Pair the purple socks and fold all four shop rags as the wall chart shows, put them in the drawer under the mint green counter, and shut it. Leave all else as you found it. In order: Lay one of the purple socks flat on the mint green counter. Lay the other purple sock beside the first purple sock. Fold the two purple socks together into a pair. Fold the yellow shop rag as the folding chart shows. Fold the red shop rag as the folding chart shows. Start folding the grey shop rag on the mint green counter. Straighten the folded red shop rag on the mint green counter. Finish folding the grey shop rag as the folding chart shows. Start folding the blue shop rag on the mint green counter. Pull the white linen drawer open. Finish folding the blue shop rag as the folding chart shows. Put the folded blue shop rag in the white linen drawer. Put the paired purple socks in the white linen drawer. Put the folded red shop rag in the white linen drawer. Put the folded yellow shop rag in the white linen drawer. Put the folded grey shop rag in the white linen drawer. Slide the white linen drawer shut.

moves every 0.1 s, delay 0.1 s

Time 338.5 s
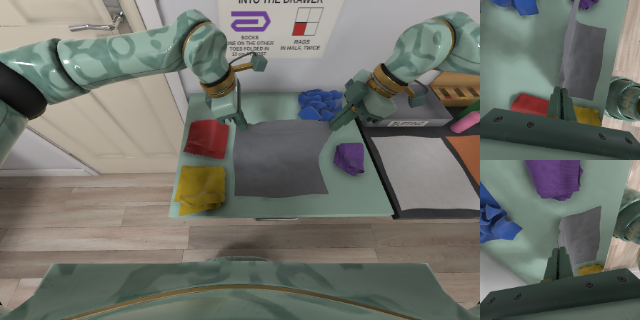C560 R558593329466594499502500400002e623527276 L500595329534594500501500400002e413544304 E500560

hold
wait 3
R499503497503500500500 L498503496502499500500
R497506494505500500500 L497507492505498500500
R496510489507500500500 L497510487507498500500
R496511486508501501500 L497512484508498500500
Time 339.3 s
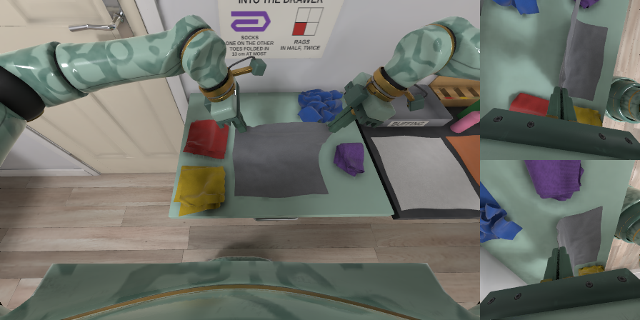C560 R558595328466594502502503400002e624528275 L499597327534594504503503400002e411545303 E500560

R498511484508501501500 L498512483507498500500
R500510482507501500500 L499511481507499500500
R500510481506501500500 L500510481506499500500
R500511479505501501500e508505483 L500511480505499500500
R500511479504500501500e507505484 L500512480504499501500
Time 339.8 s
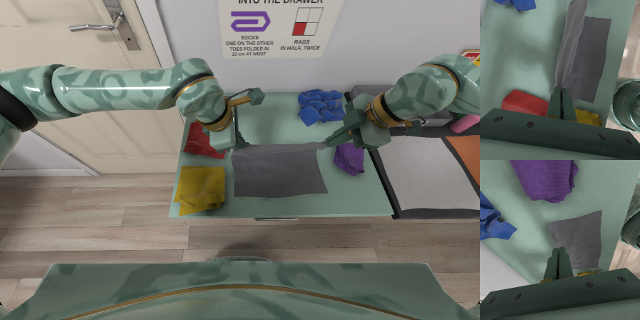C560 R557600320466593515500516401002e629532266 L499602318534592517505516401002e408548301 E500560

R500512480504500500500e507505485 L500513480504499501500
R500514481 L500514481
R500515482502501500500 L500516483502500500500
R500518483 L500519485
R500520485 L500521485
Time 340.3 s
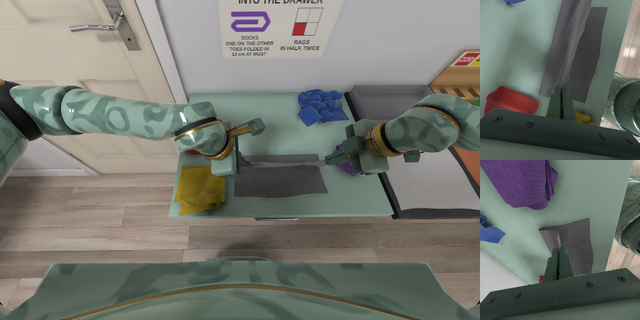C560 R557608310466592521499522402002e632535260 L499610309534592522506521402002e408553300 E500560

R501519488 L500519488
R501515491 L500515492
R500508495 L500508495
hold
R500500499
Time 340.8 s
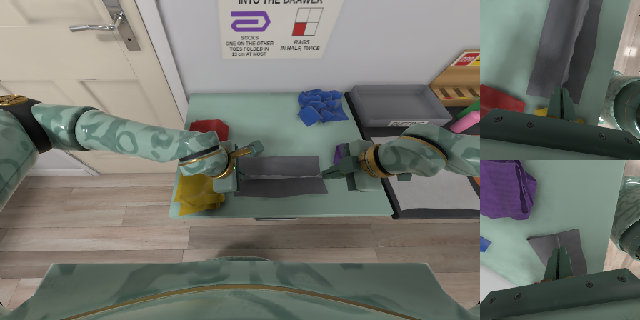C560 R557616305466592521498522402002e632538258 L499618303534591523506522403002e409559299 E500560

hold
hold
hold
R500502497500499500500 L499503497
R500506493 L499506494
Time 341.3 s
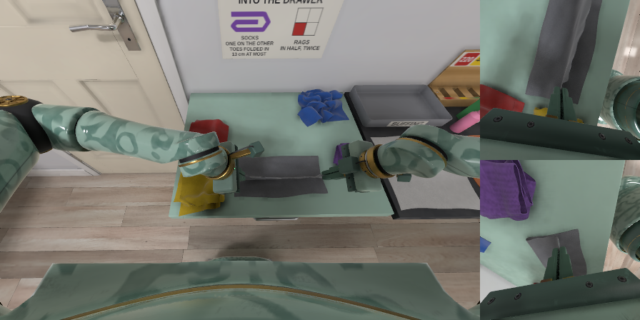C560 R557616305466592521498522402002e632538258 L499618303534591522506522403002e409559299 E500560

R500509490499500500500 L499509490499500500500
R500511488 L500511488498500500500
R500511488498500500500 L500511489498500500500
R500510489498499500500 L500510490498500500500
R500508491498499500500 L500508491498500500500
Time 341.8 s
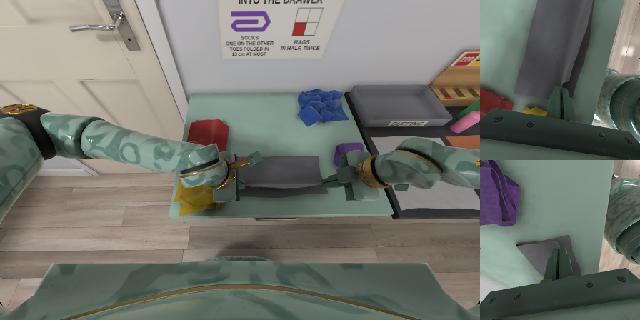C560 R557621300466592519499520402002e633540257 L499623298534592520506519402002e409562297 E500560

R500507490498500500500 L500507490498500500500
R500503488498500500500 L500504489498501500500
R500501487498500500500 L500502487
R500500487 L499500487499500500500
R500500489499500500500 L500500489499500500500
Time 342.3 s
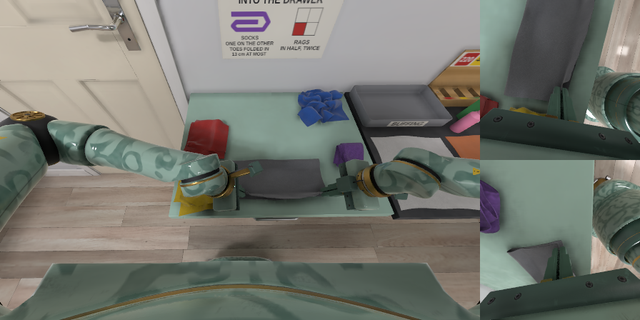C560 R557624294466593516500516401002e633541256 L499626293534592517505516401002e410565296 E500560

R500500494 L500500494
hold
R500500500
hold
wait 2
R501500502 L499499502
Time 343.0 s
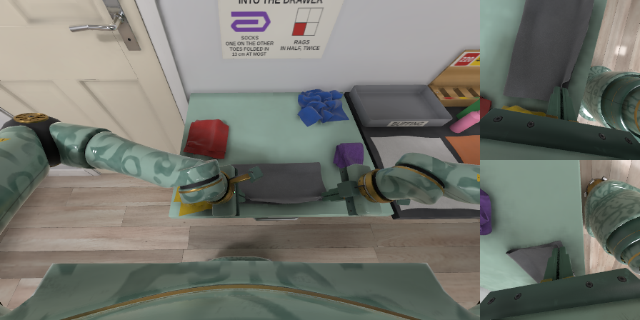C560 R557624292466593515500515401002e634541254 L499626290534593516505515401002e410566296 E500560

R501499505 L499499505
R501499507 L499499506
R500499506 L499499506
R500500504
hold
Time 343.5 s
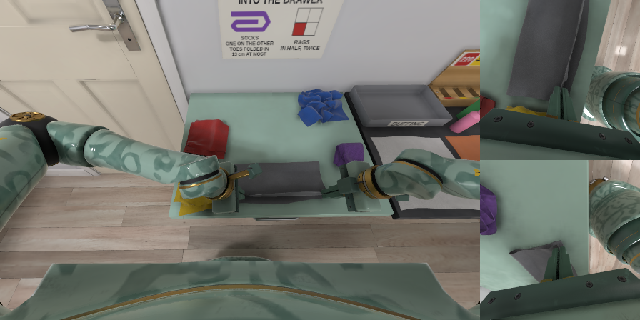C560 R558624294465593515500515401002e633541255 L499626293534593516505515401002e409565296 E500560

L500500500
hold
hold
R500500499 L500500499
R499500498 L501500498
R499500498
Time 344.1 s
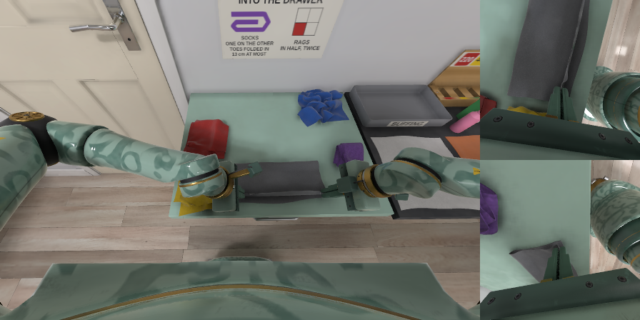C560 R558624294465593515500515401002e633541256 L499626293534593516505515401002e409565296 E500560

R499500498500500500514 L501500498500500500514
hold
R499499499
hold
R501498500 L499498500
R506492500500500499500 L495493499
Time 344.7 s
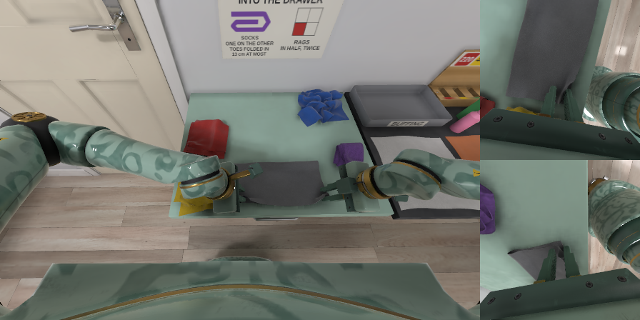C560 R557624294466593515499515401016e633541256 L499626292534593516505515401016e410565296 E500560

R510486499499500498503 L489486499
R512482499498501498500 L486481499499501501503
R512481500498500497500 L486480500
R508484500499499497500 L490484502498500500500
R502488500500497497504 L493488504496498500500
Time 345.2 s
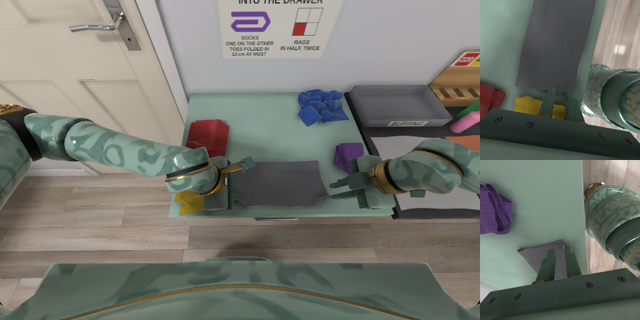C560 R562617294468594513500514401019e635539249 L494619292534593515504514401019e404560296 E500560

R499491501500494496500 L496490508495495501500
R498492502501492496500 L496491512494492502500
R498493503501489496500 L497491516493489502500
R497493503502487496504 L497491519493487502500
R496493503502485495500 L498492522492486503500
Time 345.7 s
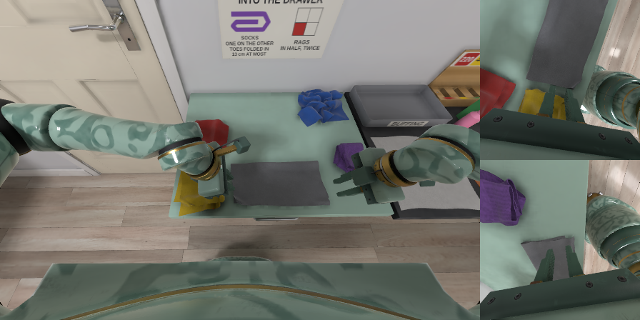C560 R562612294473596511512514402023e634537252 L491614297531595510515505401019e402557296 E500560

R496493502502484495500 L498492523492485503503
R496494503502483496500 L498492524492484503500
R496494503503483496504 L498493524492483504500
R496495503502483496500 L498494524493483504500
R496495503502483497503 L498494524494484504500
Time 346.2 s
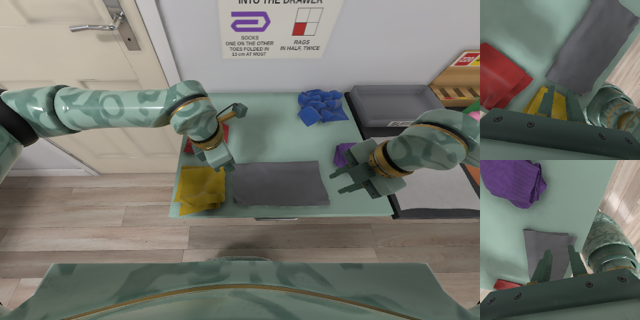C560 R560609296478597508541516410031e633535258 L490610309524597503542493410022e405554299 E500560

R496495503502484497500 L499495523494485504500
R496496502502486497500 L499496520495486504500
R497497501501488498500 L499496517496488504500
R498498501501490498504 L499497514497490503500
R499498501501493499500 L500497511498493502500
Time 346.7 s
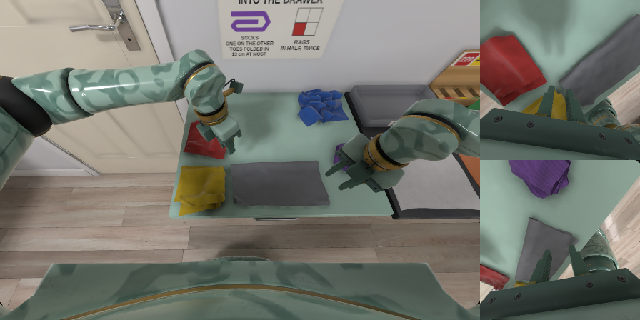C560 R558607297482598505565516425034e630533263 L489608321516599498565488425022e411551302 E500560

R499499501500495499500 L500498506498495502500
R499499500 L500499503
hold
hold
hold
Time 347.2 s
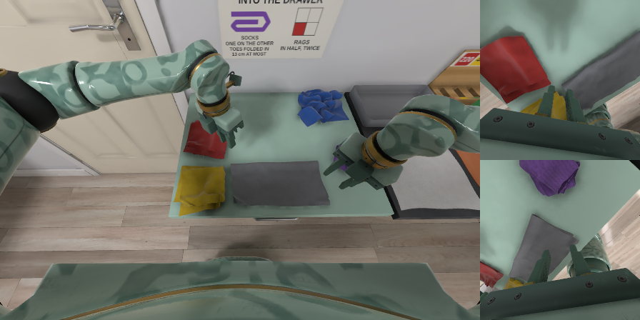C560 R558607297483598504571515431038e629533265 L489608324514599496571487431022e413550303 E500560

L500500500500498500500
L499500502500496501503
L499501504500494501500
L499501506500491502500
L498502507499488503500
L497503509499486503500
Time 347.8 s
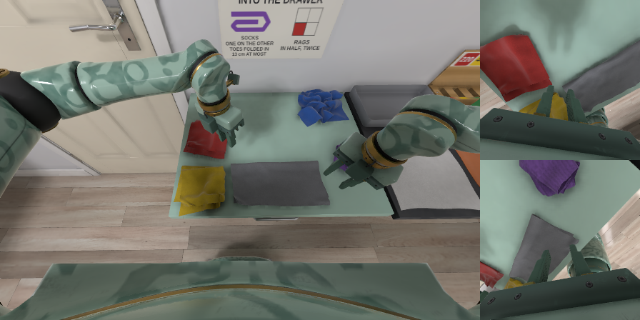C560 R558607297483598504571515431038e630533265 L489608326512599497577489437025e414550303 E500560

L497504510499484504500
L497504511499483504500
L497505512500483504500
L497506512500483504500
L497506512500484504500
